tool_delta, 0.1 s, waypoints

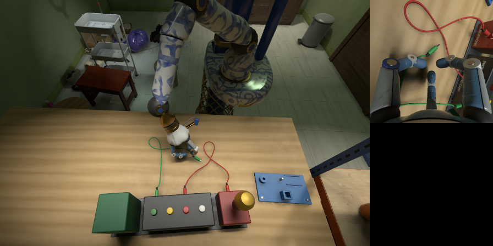R 16 672 291, 44 84 -31, -15 -27 -95, 23, tips 0 -19 132, 16 10 133, -17 10 133. Base. Camera 1516, -1 84 55, 100 1 0

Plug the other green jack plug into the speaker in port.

R500497504501500500501t500500501i500500500m499500499 B500500501
